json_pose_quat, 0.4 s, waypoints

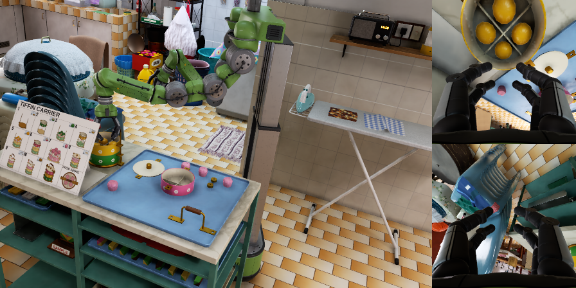R 516 -266 992, 52 -9 -85, -39 86 -33, 35, tips 18 -26 147, 18 25 146, -18 25 146, -18 -26 146. L 632 326 972, -5 14 -99, -93 -37 -1, 41, tips 19 28 147, 18 -28 146, -18 -24 146, -18 24 146. Base. Camera 255 1835 1761, -6 -89 -46, -99 1 11
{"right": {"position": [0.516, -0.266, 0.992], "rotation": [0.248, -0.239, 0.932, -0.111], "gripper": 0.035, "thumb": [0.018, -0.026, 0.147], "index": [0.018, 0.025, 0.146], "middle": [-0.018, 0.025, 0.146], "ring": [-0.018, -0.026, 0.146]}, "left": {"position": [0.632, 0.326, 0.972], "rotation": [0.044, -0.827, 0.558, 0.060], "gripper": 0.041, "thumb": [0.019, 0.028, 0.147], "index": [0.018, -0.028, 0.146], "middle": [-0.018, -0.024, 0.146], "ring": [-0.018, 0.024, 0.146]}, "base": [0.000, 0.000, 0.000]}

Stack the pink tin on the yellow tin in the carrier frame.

{"right": {"position": [0.516, -0.265, 0.992], "gripper": 0.036, "index": [0.018, 0.026, 0.146], "middle": [-0.018, 0.026, 0.146]}, "left": {"position": [0.633, 0.326, 0.975], "rotation": [0.043, -0.825, 0.559, 0.063], "gripper": 0.044, "thumb": [0.019, 0.030, 0.146], "index": [0.018, -0.030, 0.146], "middle": [-0.018, -0.030, 0.146], "ring": [-0.018, 0.030, 0.146]}}
